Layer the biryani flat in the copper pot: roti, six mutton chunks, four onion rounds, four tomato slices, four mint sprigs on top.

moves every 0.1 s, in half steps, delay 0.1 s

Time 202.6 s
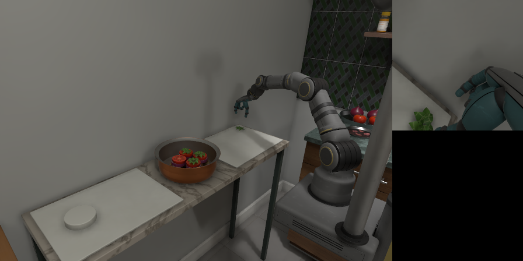C523 R560622597499600501433498574035t512507604i512572605m505537562e610563507

R499584502
R498574499500498500500
R500554500
R500538500
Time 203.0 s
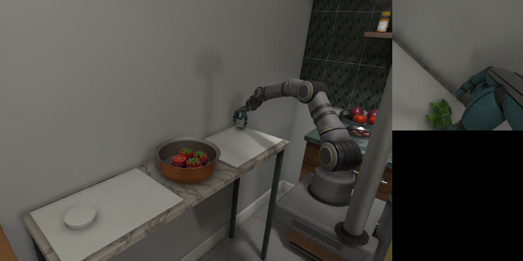C523 R560636597499600501433498574035t512507604i512572605m505537562e611566511

R500520500
R500508500
hold
Rt500503500i500497500
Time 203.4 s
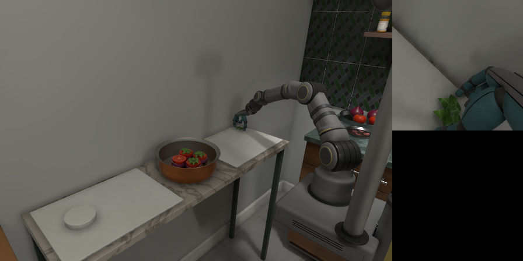C523 R560640597499600501433498574035t512507604i512572605m505537562e611568512

Rt500505500i500495500
Ri500495500
Rt500505500i500495500
Rt500504500i500495500
R500500500t500504500i500495500
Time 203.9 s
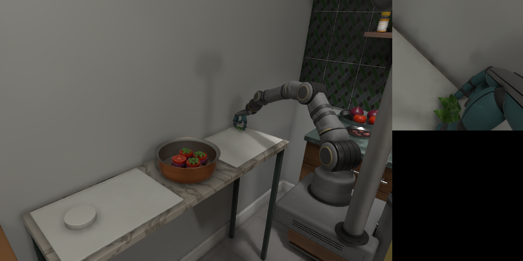C523 R560640597499600501433498574027t512512604i512566605m505537562e611568512

Rt501500500i500498500
Rt501503500i501497500m500500499
Rm500500498
Rt500505500i501496500m500500497
hold
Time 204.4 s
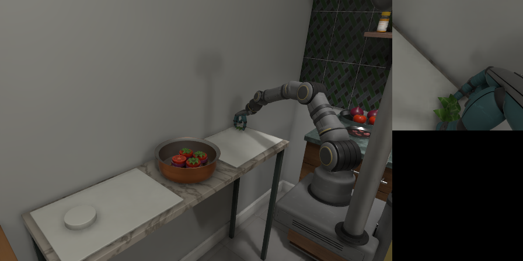C523 R560640597499600501433498574025t513513605i513564605m505537561e611568512

Ri500496499m500500497
hold
Ri500496499
R500498500
R498486499
R494470493
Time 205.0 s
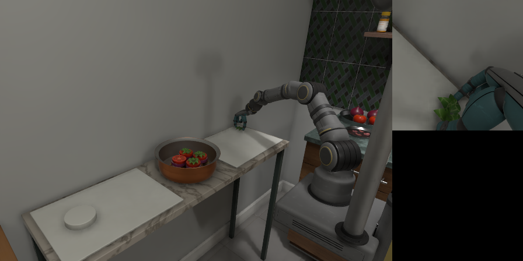C523 R560640597499600501433498574024t513514605i513563605m505537558e611568512

R477458468500502500500t500505499i500496500
R457454439500506500500i500497500
R439456416500508500500t500503499i500497500
R443464422t500503501i500498501m500500505
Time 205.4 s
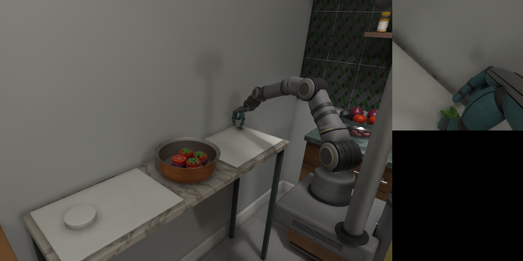C523 R555633590499600501434498575016t513519604i513559605m505537557e610563507

R467480452498504499500t500503501i500497501
hold
Rt500505500i500494500
Rt499505500i500494500
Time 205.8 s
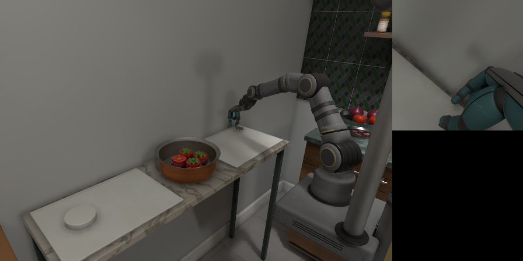C523 R549629582499600501436499577012t513522605i513556606m505537562e606557499

R500500500t499505500i500494500
Rt500505500i501494500
Rt500506500i501494500
Rt500506500i501494500
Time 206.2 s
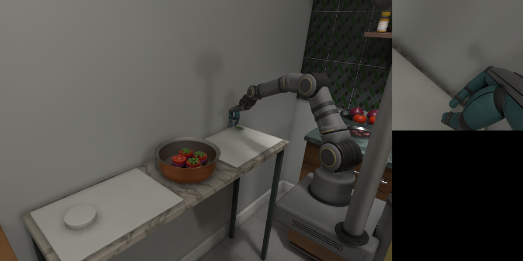C523 R549629582499600501436499577003t513527605i513549606m505537562e606557499

Rt500500499i500497500
R505492504500502500500t500493499i499509499
R509484510500504500500t500498500i499505500
R516476523500512500500t500497500i499506499
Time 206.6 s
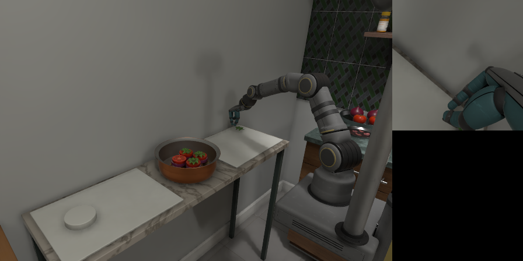C523 R550628582499600501437499577002t513528604i513548606m505537562e606557499

R525472533500524500500t500494500i499508499
R531472543500534500500t500488500i500513500
R536470547500540500500t500484500i500517500
R536472547500540500500t500484500i500516500
